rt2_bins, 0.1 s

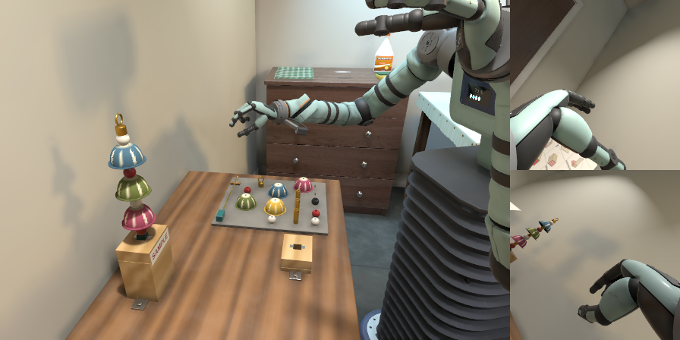R 610 -222 189, 80 22 -55, 52 19 83, 13, tips 13 21 104, 13 57 106, 5 37 62. L 546 313 474, 94 -35 1, -33 -88 -34, 81, tips 13 10 103, 18 -89 104, 3 -90 105. Base. Camera 690 601 483, -13 -88 -45, -99 16 -1

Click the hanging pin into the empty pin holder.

0 132 132 122 138 138 130 212 128 128 128 128 128 128 128 128 128 128 128 128 128 128 128 0 128 128 128 128 128 128 128 128 128 128 128 128
